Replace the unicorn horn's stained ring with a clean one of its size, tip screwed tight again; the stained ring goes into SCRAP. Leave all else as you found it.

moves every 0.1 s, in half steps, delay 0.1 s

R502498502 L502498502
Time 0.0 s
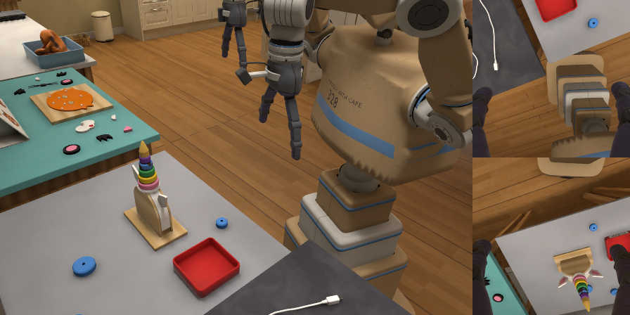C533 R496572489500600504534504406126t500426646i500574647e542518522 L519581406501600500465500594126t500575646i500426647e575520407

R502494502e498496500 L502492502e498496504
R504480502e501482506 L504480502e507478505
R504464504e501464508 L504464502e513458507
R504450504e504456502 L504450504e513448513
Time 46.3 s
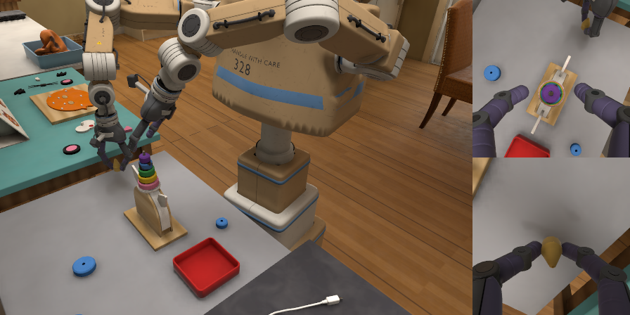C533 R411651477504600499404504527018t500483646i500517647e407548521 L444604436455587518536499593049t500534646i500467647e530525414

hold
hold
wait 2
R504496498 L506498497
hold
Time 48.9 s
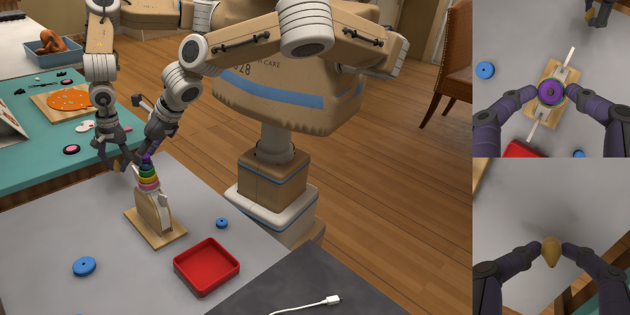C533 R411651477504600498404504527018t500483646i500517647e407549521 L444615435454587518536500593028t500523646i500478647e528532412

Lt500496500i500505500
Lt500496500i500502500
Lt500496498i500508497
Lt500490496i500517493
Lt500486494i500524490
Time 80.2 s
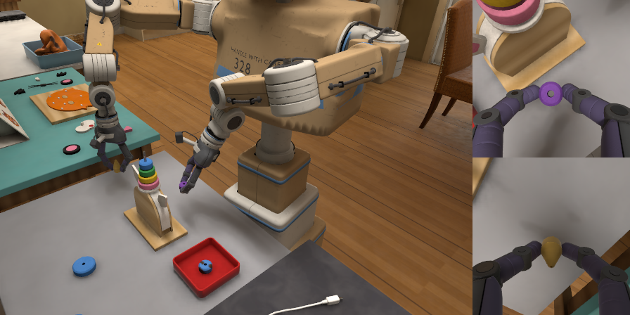C533 R411651477504600498404504527018t500483646i500517646e407549521 L464641445451587496492500600020t500519646i500481646e525556407

L468386479500530500500t500487495i500519492
L463390478502530500500t500486494i500521491
L459394476502530500500
L453400477500530500500t500488495i500518493
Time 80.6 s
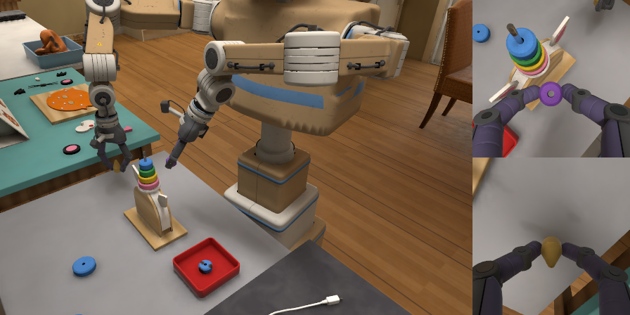C533 R411651477504600498404504527018t500483646i500517646e407549521 L458619441451587506512500599019t500518645i500482646e531542403

L450414479500528500500t500490496i500516494
L454450483500522500500t500491497i500514495
L462484486500516502500t500494498i500509497
L479510492500510502500
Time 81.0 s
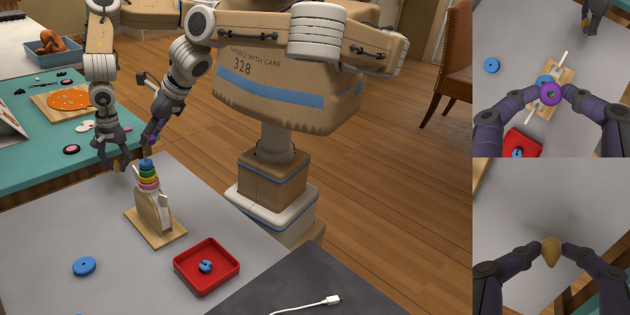C533 R411651477504600498404504527018t500483646i500517646e407549521 L447602437454587516531499595020t500518645i500482646e531534407

L496520496
L502514500
hold
L504498502
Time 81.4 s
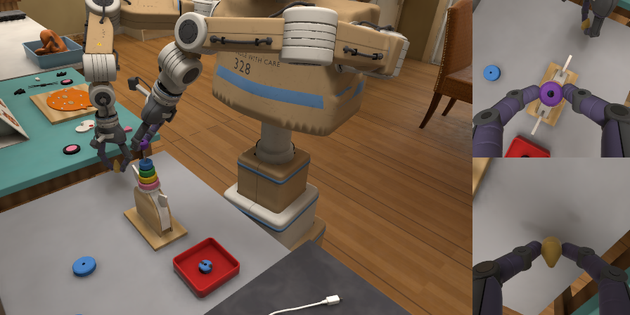C533 R411651477504600498404504527018t500483646i500517646e407549521 L444605435454587518536499593020t500519646i500481646e529536408

hold
hold
L504500502
L504504502
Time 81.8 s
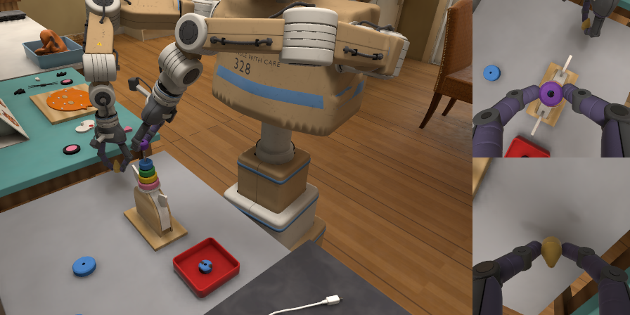C533 R411651477504600498404504527018t500483646i500517646e407549521 L444605435454587518536500593020t500519646i500481646e529536408

L504506502
L504506502
L504508500
L504508500
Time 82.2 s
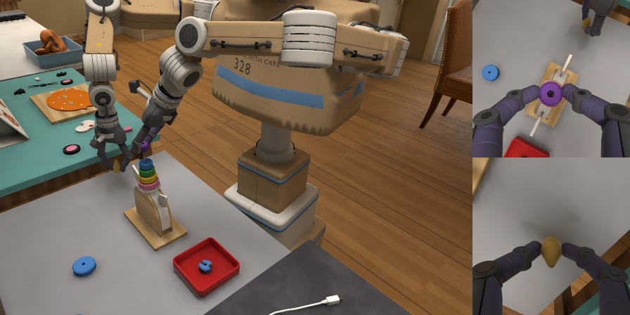C533 R411651477504600498404504527018t500483646i500517646e407549521 L444607436454587518536499593020t500519646i500481646e529537408

L504506500
L504506502
hold
hold
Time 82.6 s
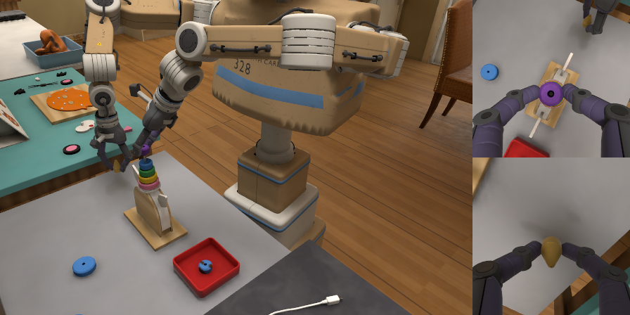C533 R411651477504600498404504527018t500483646i500517646e407549521 L444609436454587518536499593020t500519646i500481646e528538407

hold
hold
L504510500e494502505
L504522500e494502505
L504526502
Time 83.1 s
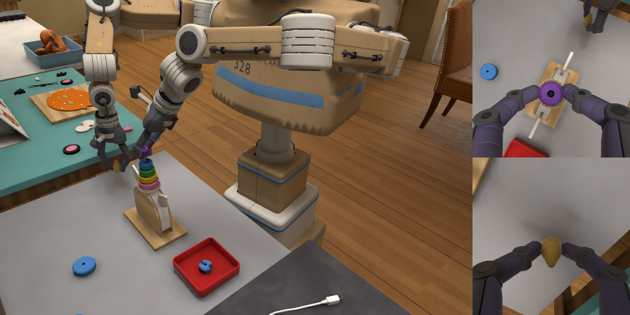C533 R411651477504600498404504527018t500483646i500517646e407549521 L444611436454587518536500593020t500519646i500481646e528538408

L504520502t500495498i500507498
L504512500t500498500i500502500
L504502500500500500500t500501500i500499500
Lt500503500i500497500
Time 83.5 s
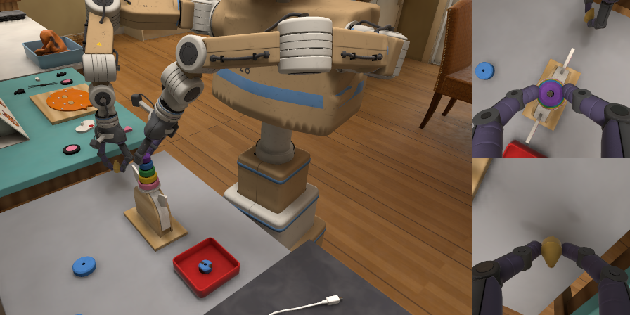C533 R411651477504600498404504527018t500483646i500517646e407549521 L444615436454587518536499593022t500519646i500481646e528540407

Lt500505500i500495500
L502498500t500511500i500490500
Lt500509500i500492500
hold
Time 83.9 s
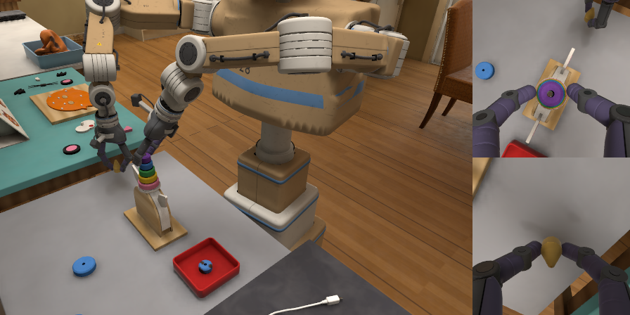C533 R411651477504600498404504527018t500483646i500517646e407549521 L444615436454587518536499593037t500527646i500474647e528540408

Lt500501500
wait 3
R506478497500496500500t500510496i500488497 L504480500500498500500
R511458493500490500500t500515494i500481493 L506462499500496500500
R520434482500484500500 L519444490500492500500
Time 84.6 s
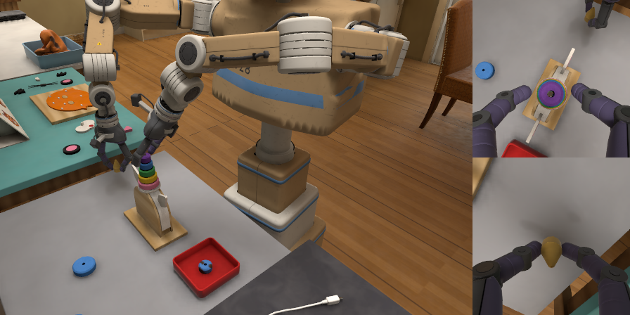C533 R411650476504600498404504526018t500483646i500518646e407548521 L444614436454587518535499594043t500530646i500470646e528539408

R531422469500480500500i500479492 L536438478500488500500
R540414456500478500500 L558448462500488500500
R547412447502474500500 L575466450500488500500
R550414442502474500500 L584478443500488500500
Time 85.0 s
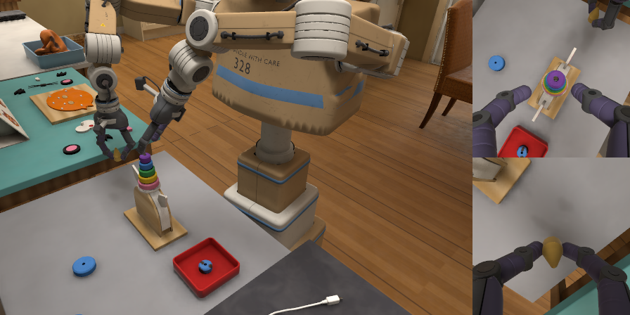C533 R417635471504600498401504513016t500484645i500517647e410539518 L450603431453587514528500596043t500530646i500470646e535532404

R552414442500474500500 L586482441500488500500
R552416442500474500500 L586482441500488498500
R552420442500474500500 L584482441500488498500
R552422438500474500500 L584482441502488498500
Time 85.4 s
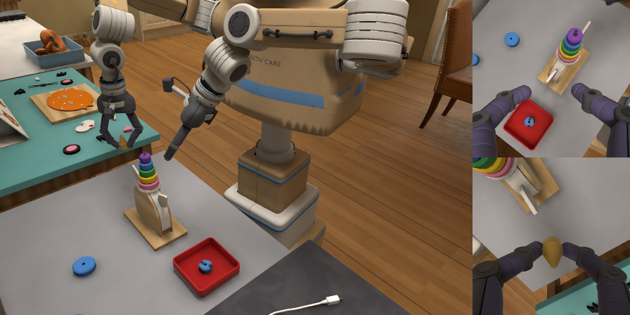C533 R427618459504600499400504494016t500484645i500517647e418528509 L467599419451587510520500598043t500530646i500470646e552529393

R552426438500476500500e579454447 L580484443502488498500
R554430440500476500500e585458449 L571486450500490498500
R550436444500476500500e583470451 L560488459500492498500
R543454451500480500500 L545490471500494498500
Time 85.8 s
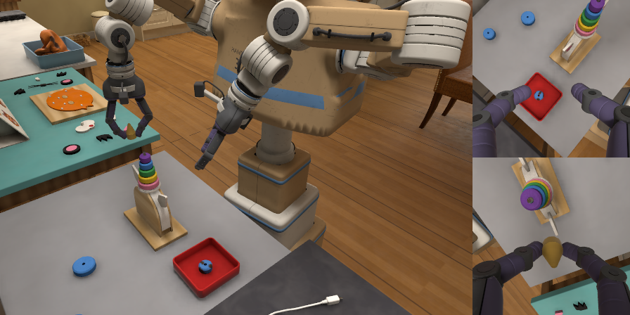C533 R437602446504600500403504476016t500484645i500517647e434519499 L484596406451587506511499599043t500530646i500470646e570529388

R536472460500484500500 L532492483500494498500
R520496480 L517494492
R508512495
R498514504
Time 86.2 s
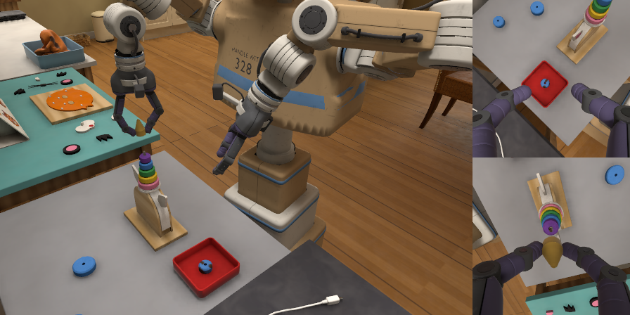C533 R445596437504600501406504465016t500484645i500517647e445517492 L491595401451587504507499600043t500530646i500470646e578529387

hold
R500498504498500500500
hold
hold
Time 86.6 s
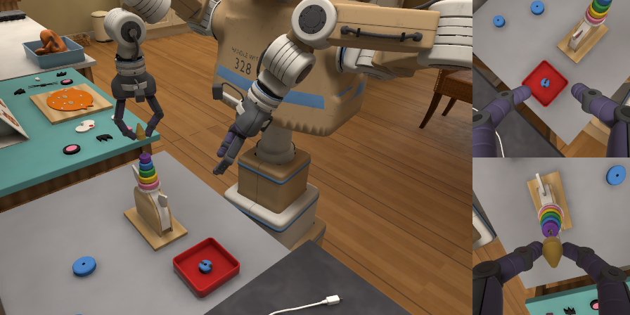C533 R445598437504600501406504465016t500484645i500517647e444518492 L491595401451587504507499600043t500530646i500470646e578529387

hold
hold
R499500506 L498496504
R497500508 L497496506
hold
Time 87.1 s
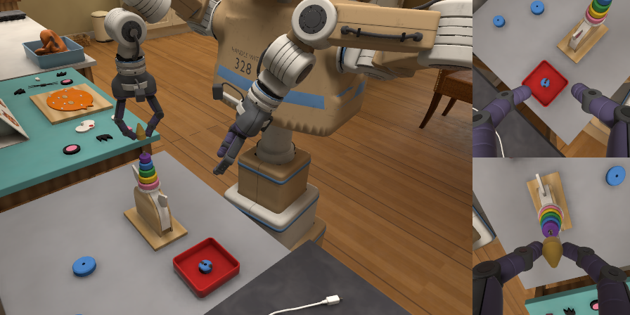C533 R445598437504600501406504465016t500484645i500517647e444518492 L491594401451587504507499600043t500530646i500470646e578529387

hold
hold
R504516504
R504534504
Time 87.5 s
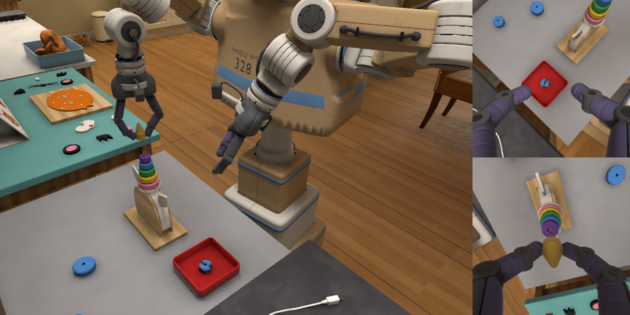C533 R444599437504600501406504465016t500484645i500517647e443518493 L491594402451587504507499600043t500530646i500470646e577529387

R502540504 L498498502
R500530504
R500516504t500513495i500479491
hold
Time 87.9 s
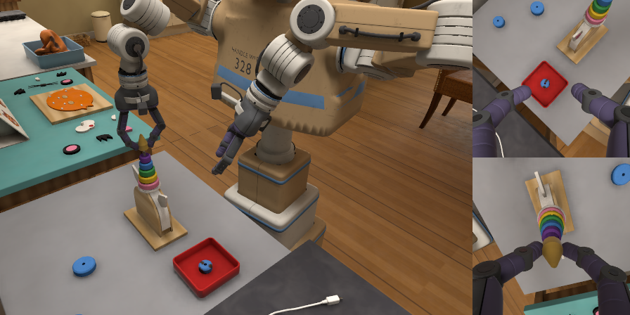C533 R445606437504600501406504465016t500484645i500517647e441521491 L490595402451587504507499600043t500530646i500470646e577529387

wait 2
R500498504
hold
R500500504
R500502504
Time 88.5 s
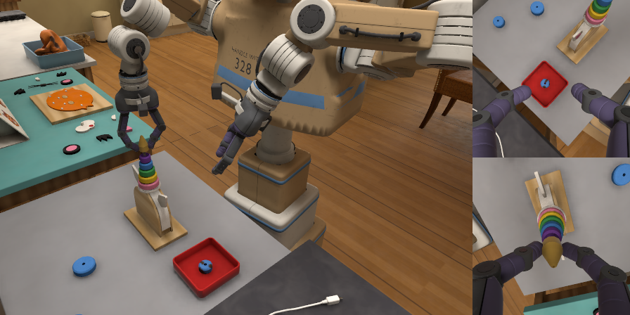C533 R445607437504600501406504465016t500484645i500517647e441522491 L491594402451587504507499600043t500530646i500470646e577529387

R498506504
R498508504
R500510504
R500510504
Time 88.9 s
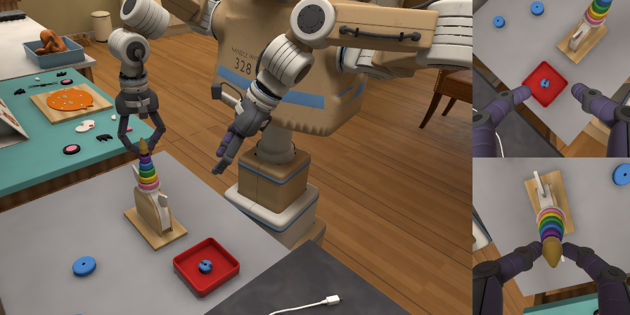C533 R445608437504600501406504465016t500484645i500517647e441523491 L491594402451587504507499600043t500530646i500470646e577529387

R500506504
hold
hold
R500500504
R500502504500506500500
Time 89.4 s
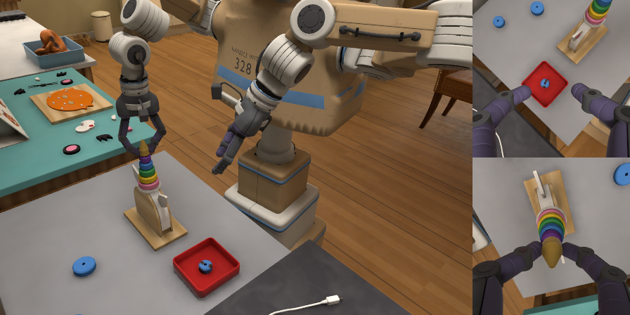C533 R445610437504600501406504465016t500484645i500517646e440523491 L491594402451587504507499600043t500530646i500470646e577529387

R500502504500546500500
R500502504500588500500
R500502504500614500500
R501502506500618500500e495516494
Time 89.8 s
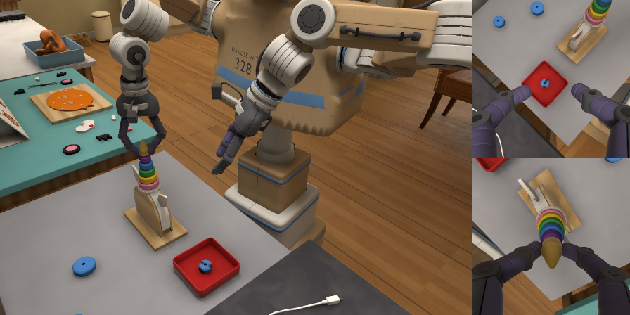C533 R445610437503600499400503505016t500484645i500517646e439525490 L491594402451587504507499600043t500530646i500470646e577529387

R501502506500618500500e500506496
R501500506500616500500e502502498
R501502506500616500500e502502498
R501502506500620500500e502506496
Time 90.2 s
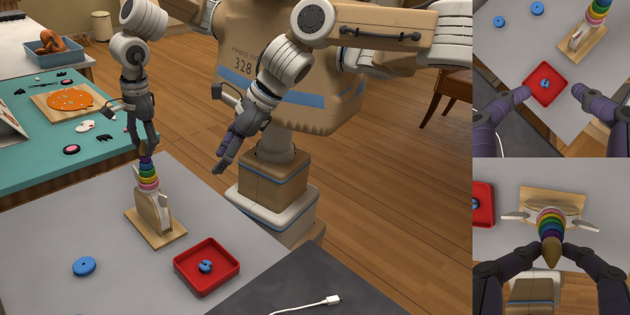C533 R445610436502600497437504577016t500484646i500517646e438526490 L491595402451587504507499600043t500530646i500470646e577529387

R500502504500618500500e502506496
R500502504500618500500e502506496
R501500506500616500500e502506496
R501502506500618500500e502506496
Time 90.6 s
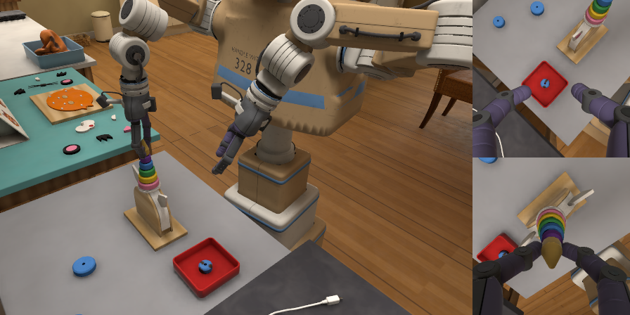C533 R444610435499600496515504599016t500484646i500517646e438526490 L491594402451587504507499600043t500530646i500470646e577529387

R501502506500618500500e504502496
R501500506500618500500e503504494
R501502506502618500500e503508494
R501502506500616500500e503506494
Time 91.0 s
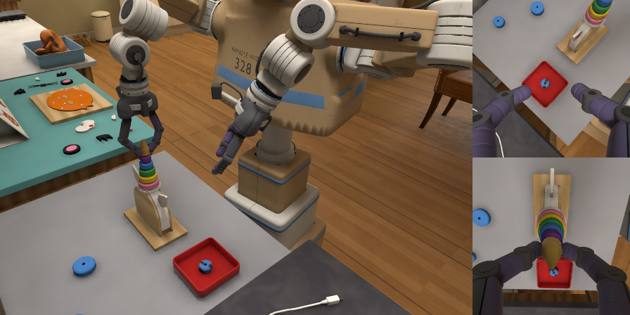C533 R442610436496600499584504555016t500484646i500517646e438526490 L491594402451587504507499600043t500530646i500470646e577529387

R501500506500618500500e504504496
R503500506500616500500e504504496
R503500506500616500500e504504496
R503500506500618500500e504504496
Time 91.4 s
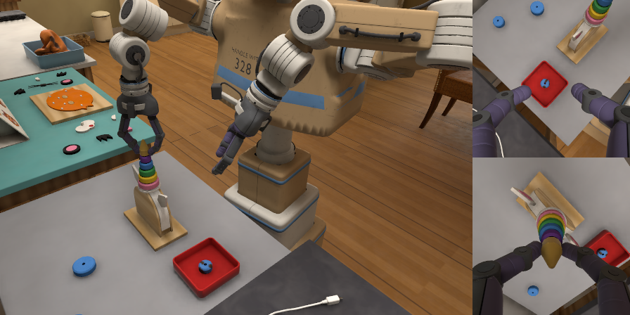C533 R442610437496600502597504475016t500484646i500517646e438527490 L490594402451587504507499600043t500530646i500470646e577529387

R503500506500618500500e504504496
R502500504500618500500e504504496
R502500504500618500500e502506496
R502500504500616498500e502506496 L500498504
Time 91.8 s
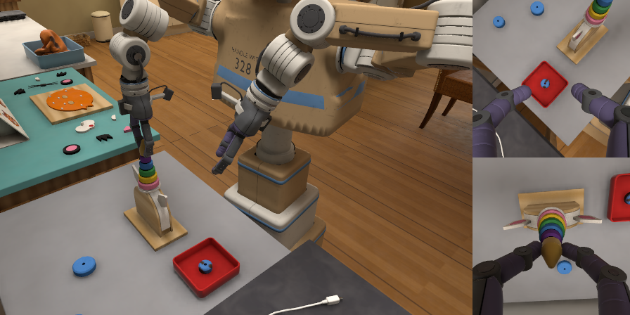C533 R443610438499600504546504411016t500484646i500517646e438526490 L490594402451587504507499600043t500530646i500470646e577529387

R500500504500618498500e502506496
R500500504500608500500t500510496i500484494
R502500504500568500500t500503499i500495499e502506496
R502498504500522500500t500499500i500501500
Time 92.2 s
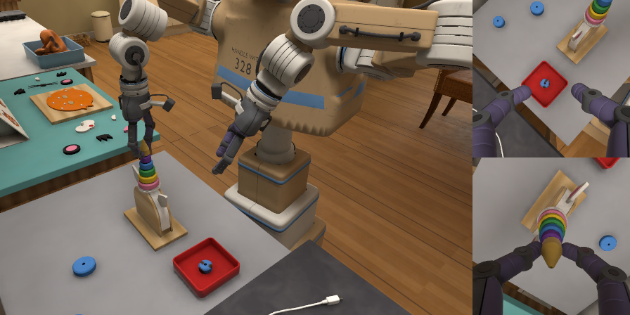C533 R444610438502600504470504405017t500483646i500517646e438527490 L491594402451587504507499600043t500530646i500470646e577529387

R500496504500494500500t500497500i500503500
R500498504500482500500t500495500i500505500
R500498504500450500500t500488500i500511500
R500496504500414500500t500490500
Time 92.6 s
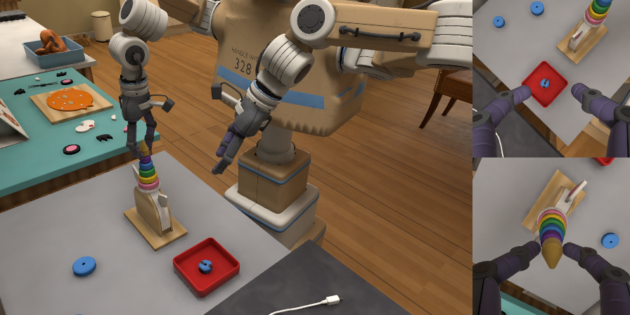C533 R444610438502600504476504403025t500479646i500521647e439527490 L491595402451587504507499600043t500530646i500470646e577529387

R500496504498396500500t500494500i500506500
R500496504498394500500
R500496504500392500500e516482500
R500496504500394500500
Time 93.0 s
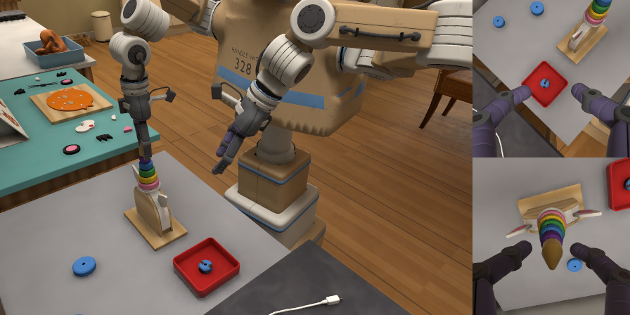C533 R443610438499600504547504412041t500471646i500529647e440523491 L491594402451587504507499600043t500530646i500470646e577529387

R500498504500390498500
R500498504500392498500
R498496502500392500500e506500497
R498496504500394500500e502506496
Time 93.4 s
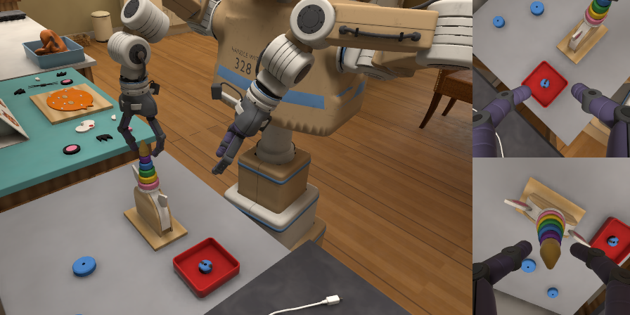C533 R442609437497600502596504471041t500471646i500529647e443520492 L491595402451587504507499600043t500530646i500470646e577529387

R500498504500392500500e500506496
R500498504500390500500
R500498504500390500500e502504496
R500496504500392500500e498508496
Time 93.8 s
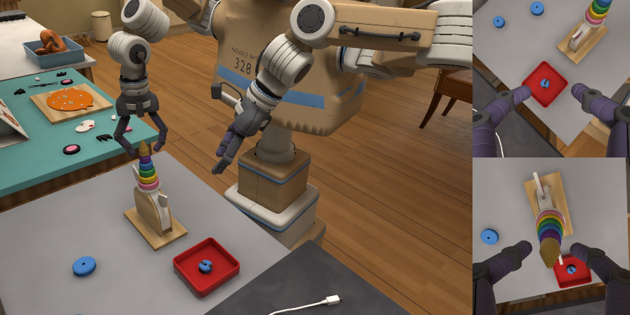C533 R442609436496600500588503547041t500471646i500529647e443519492 L490594402451587504507499600043t500530646i500470646e577529387

R500498504500394500500e498508496
R500498504500394500500e500504498
R500498504500390498500
R500496502500392498500e504502498
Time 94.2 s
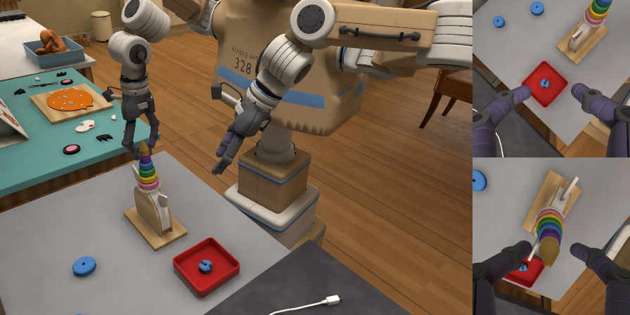C533 R443609435498600497530503595041t500471646i500529647e443520491 L490595402451587504507499600043t500530646i500470646e577529387

R500496504498392500500e500506496
R500498504498394500500e498506498
R498498504500394500500e502502498
R500498504500390500500e504502496
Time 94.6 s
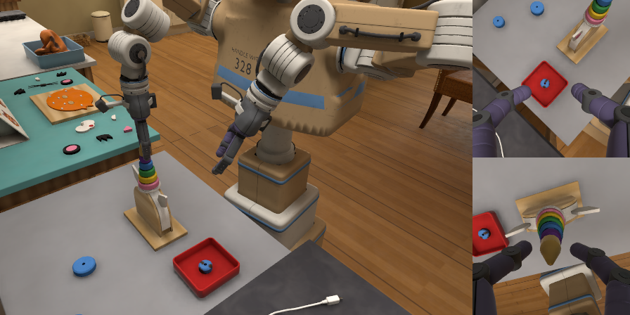C533 R445609436501600496455503589041t500471646i500529647e443520492 L491595402451587504507499600043t500530646i500470646e577529387

R500496504500390500500e502504496
R500496504500390500500e500504498
R500498504500392498500
R500498504500400498500
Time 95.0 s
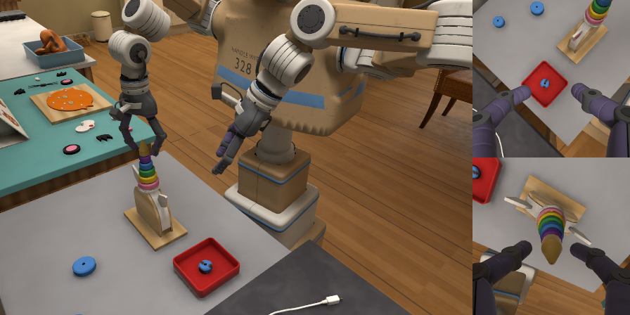C533 R445609437503600498405503531041t500471646i500529647e443520492 L491595402451587504507499600043t500530646i500470646e577529387

R498498504500434500500
hold
hold
R500496502
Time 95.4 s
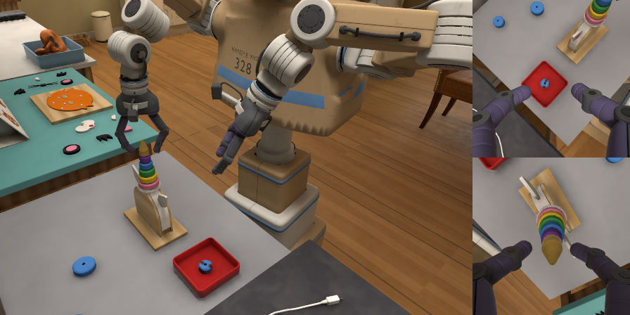C533 R445609437504600500400504493041t500471646i500529647e445518492 L491595402451587504507499600043t500530646i500470646e577529387

hold
Rt500504500i500496500
R500498502t500504499i500494499
R500498500t500504500i500495500
Rt500504500i500495500
Ri500496500
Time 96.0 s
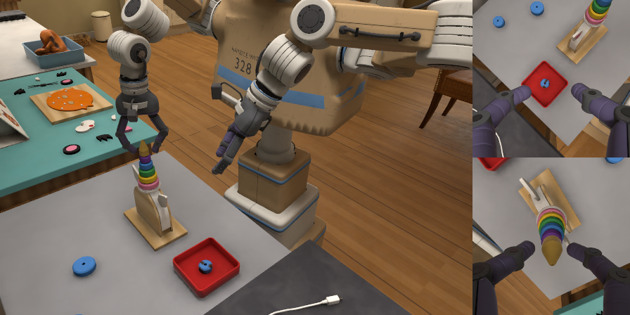C533 R445609437504600500400504493033t500474645i500524646e445518492 L491595402451587504507499600043t500530646i500470646e577529387

Rt500504500i500495500
Rt500504500i500495500
Rt500504500i500496500
Rt500504500i500495500
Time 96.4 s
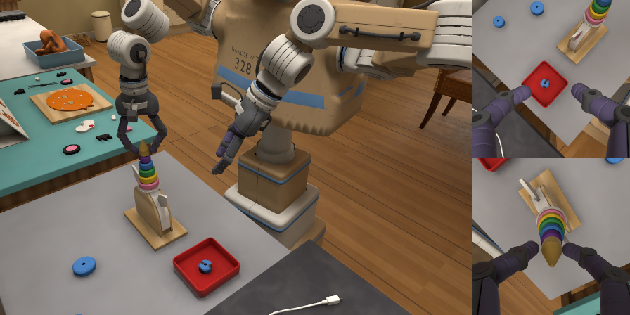C533 R445609437504600500400504493023t500479646i500519646e445518492 L491595402451587504507499600043t500530646i500470646e577529387

Rt500504500i500501500
Rt500503499i500495498
Rt500507497i500487495
Rt500511495i500478491
